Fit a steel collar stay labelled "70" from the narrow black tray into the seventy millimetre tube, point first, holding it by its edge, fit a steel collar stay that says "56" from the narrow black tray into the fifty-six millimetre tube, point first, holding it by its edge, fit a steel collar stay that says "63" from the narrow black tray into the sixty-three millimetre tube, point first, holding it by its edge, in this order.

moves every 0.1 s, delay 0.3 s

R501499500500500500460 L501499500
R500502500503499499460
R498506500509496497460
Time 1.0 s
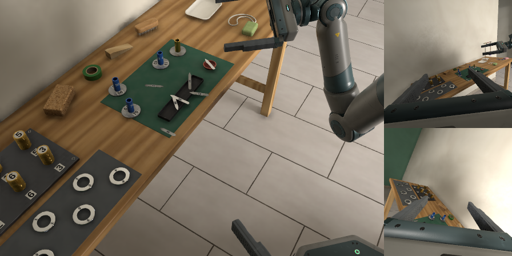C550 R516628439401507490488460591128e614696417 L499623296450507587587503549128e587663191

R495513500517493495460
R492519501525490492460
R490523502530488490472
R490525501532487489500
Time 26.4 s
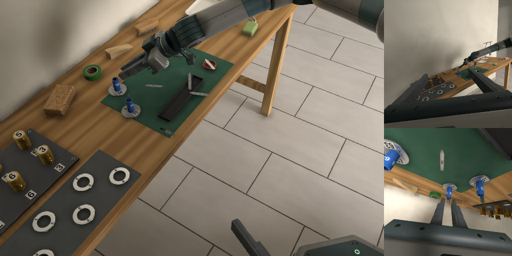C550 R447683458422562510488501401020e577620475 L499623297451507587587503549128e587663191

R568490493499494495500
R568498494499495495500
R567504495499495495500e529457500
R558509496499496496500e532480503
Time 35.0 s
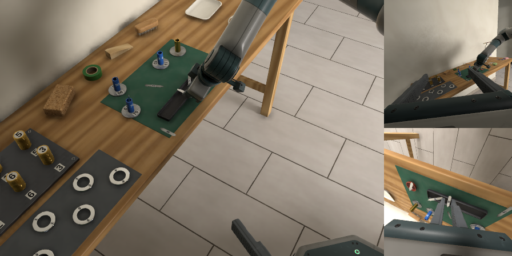C550 R496697451468581549450530419020e567601473 L499623297450507587587503549128e587663191

R502497499487498516500
R502497499488498514500
R501497499491498511500
R501498498494499506500
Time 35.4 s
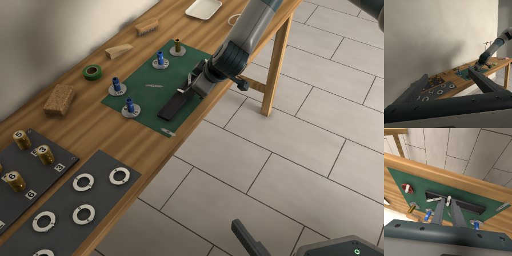C550 R496697450458581541448516416020e574601476 L499623297451507587587503549128e587663191

hold
R501498499499500501500
hold
hold
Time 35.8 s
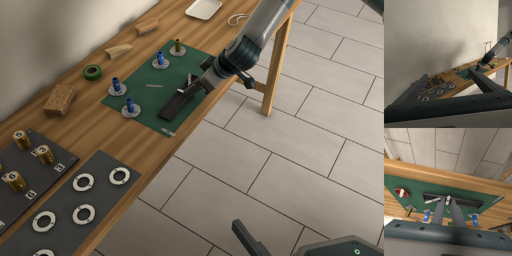C550 R496697450448579532449501414020e584601480 L499623296450507587587503549128e587663191

R501499500
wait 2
R501500499500501501500
R501502499
R501503499500502501500
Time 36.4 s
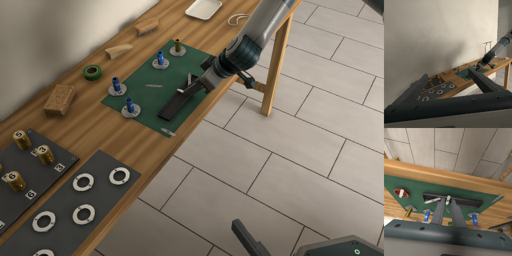C550 R496697450448579532449501414020e585601480 L499623297450507587587503549128e587663191

R501503499
R501502499
R501502500
hold
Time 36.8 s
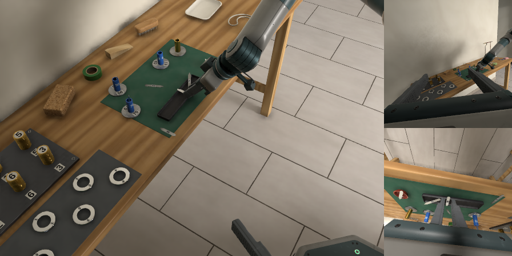C550 R496698450447579533447500415020e584601480 L499623296450507587587503549128e587663191

hold
hold
R501499499500500500497
R501499499500500500496
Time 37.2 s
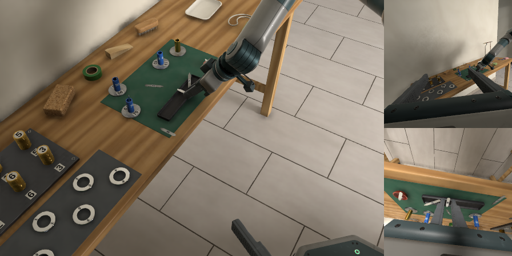C550 R496699450448579533447500415020e583602479 L499623296450507587587503549128e587663191

hold
R501499499500500500497
hold
R501498499500500501497
hold
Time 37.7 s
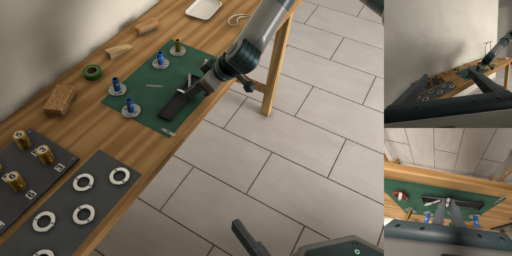C550 R496699450448579533447500415016e583602479 L499623296450507587587503549128e587663191

R502498499500500500497
hold
hold
hold
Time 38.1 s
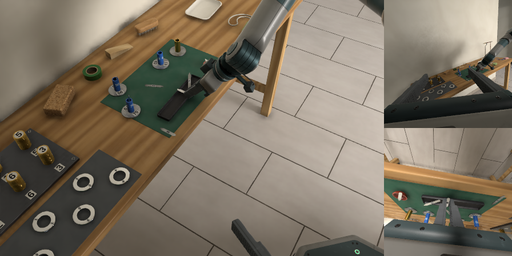C550 R496699450447578533447500415010e583602479 L499623296450507587587503549128e587663191

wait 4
R501490500498502500500
R501480500496504501500
R499468503491508501500
R497461507485513501500
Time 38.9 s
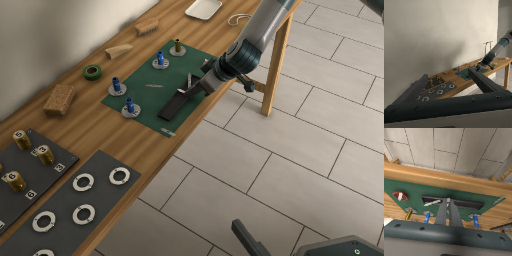C550 R496699450448579533447500415008e583602479 L499623296450507587587503549128e587663191

R493461512479517500500
R491466517475521500500
R489473520473523500500
R487478522473524501500
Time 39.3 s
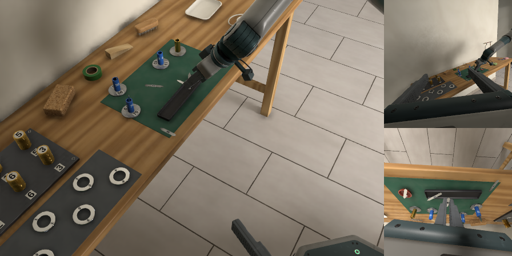C550 R495688452450582528438489422008e589600481 L499623296450507587587503549128e587663191

R486482523472523501500
R487485524472523501500
R487487524472523501500
R487488523473524501500
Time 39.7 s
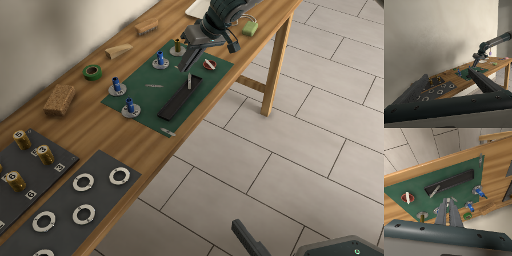C550 R491679459456589513420468449008e596599483 L499623296450507587587503549128e587663191

R487490524473524501500e500504499
R486490524473524501500
R487491524472524502500
R487492523472524502500
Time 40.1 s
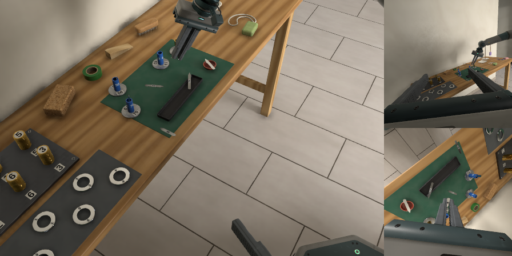C550 R486675467456590495411456487008e599599483 L499623297450507587587503549128e587663191

R487494524472524501500
R486494524473523501500
R487495523473523501500
R487496523473524501500
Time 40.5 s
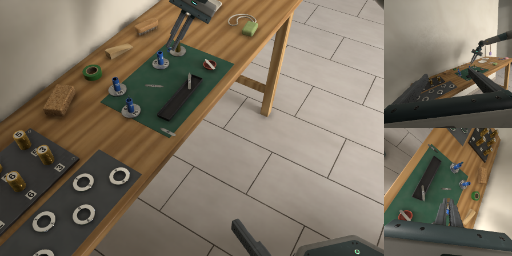C550 R481673476451585479414457528008e598600483 L499623297450507587587503549128e587663191

R488499523472524501500
R488500521473523501500
R490503517476521501500
R493505513480517501500
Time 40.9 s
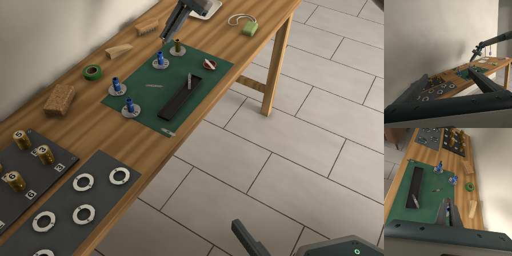C550 R477672485443575467427472563008e595600482 L499623296450507587587503549128e587663191

R496507508486513501500
R499508504491509501500
R500507501495506501500
R501505500497503500500
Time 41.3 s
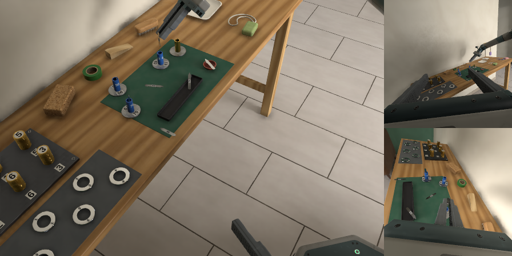C550 R473674491434564462445493583008e590601481 L499623297450507587587503549128e587663191

hold
hold
hold
hold
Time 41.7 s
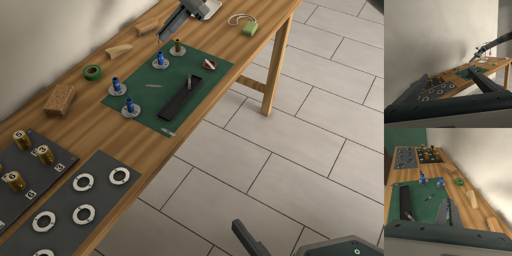C550 R473677491431561462451499587008e589601481 L499623296450507587587503549128e587663191

hold
R501500498499500500500
R501502498
R502504498
R502506498500500499500
R502508499
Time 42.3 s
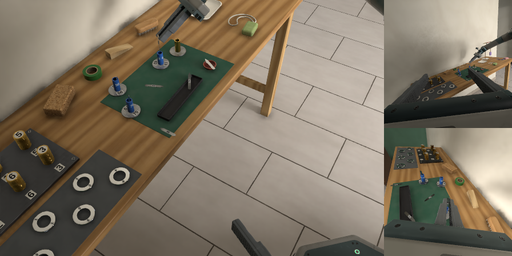C550 R473677491431561462451499587008e589601481 L499623296450507587587503549128e587663191

R501510499
R501511500
R501511500
R502512500
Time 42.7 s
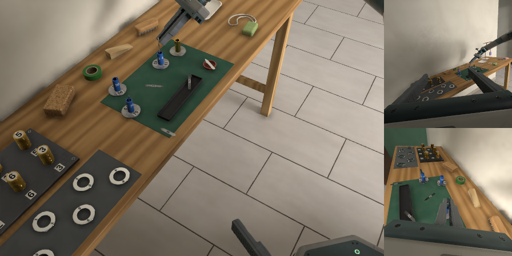C550 R473680491431562461451500587008e587601481 L499623296450507587587503549128e587663191

R502512499
R502510500
R501508499
R501506499
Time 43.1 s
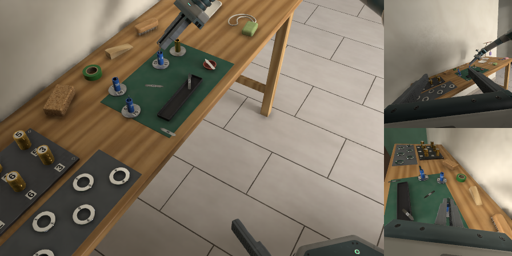C550 R473685491431562461451500587008e584602480 L499623297450507587587503549128e587663191

R501504499
hold
hold
hold
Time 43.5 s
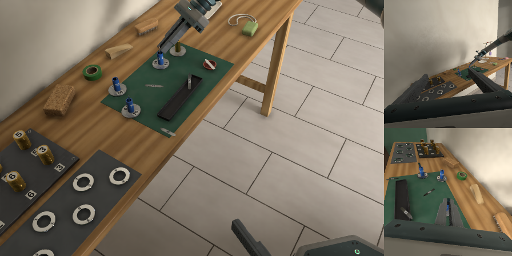C550 R473688491431562461451500587008e582602479 L499623296450507587587503549128e587663191

R502498499500500500512
hold
hold
hold
R502497500
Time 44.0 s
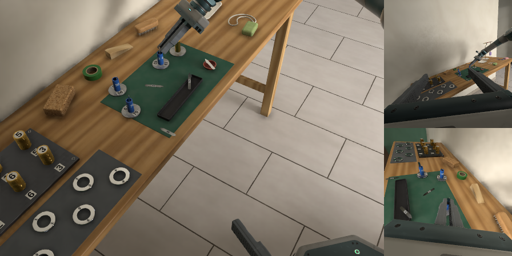C550 R473689491431562461451500587019e581603479 L499623296450507587587503549128e587663191

R507489502
R514479506
R524465512
R533456518e543491512
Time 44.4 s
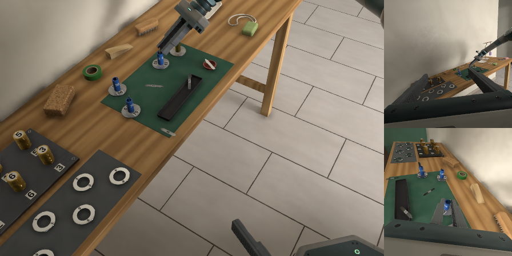C550 R473689491431562461451500587020e581603479 L499623296450507587587503549128e587663191

R541452522
R543453523500500500540
R539459520500500500540
R532467517500499500535
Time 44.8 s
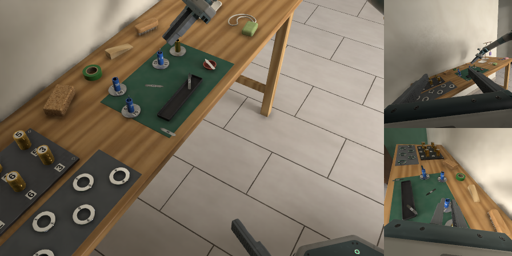C550 R480679495431562462451500587020e593601482 L499623297451507587587503549128e587663191

R523476511
R515484508
R508491503
hold
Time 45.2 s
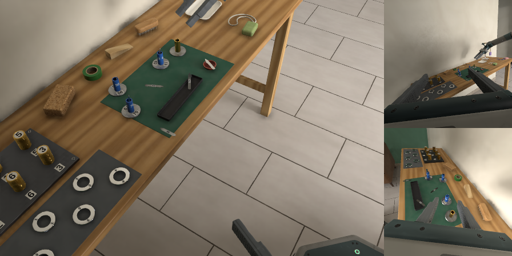C550 R493665503431562462451500587062e608597484 L499623296450507587587503549128e587663191

R502498499
hold
hold
hold
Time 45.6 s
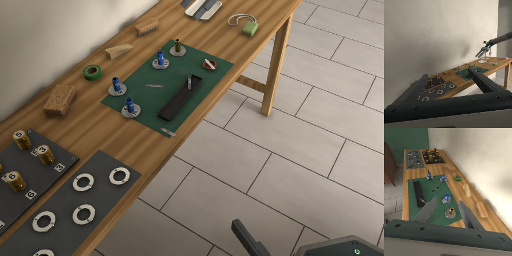C550 R497661505432562461451500587070e611597484 L499623297450507587587503549128e587663191

hold
hold
hold
hold
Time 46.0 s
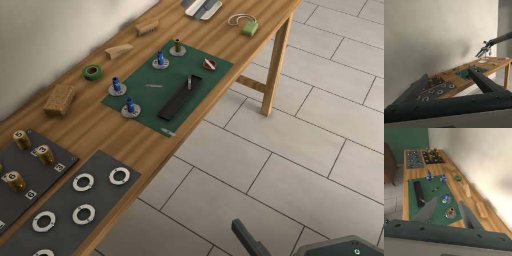C550 R497661505432562461451500587070e611597484 L499623297450507587587503549128e587663191

hold
hold
hold
hold
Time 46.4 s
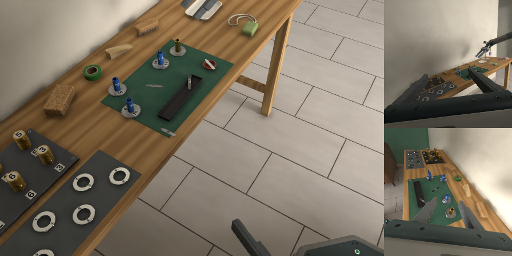C550 R497661505432562461451500587070e611597484 L499623297450507587587503549128e587663191

done
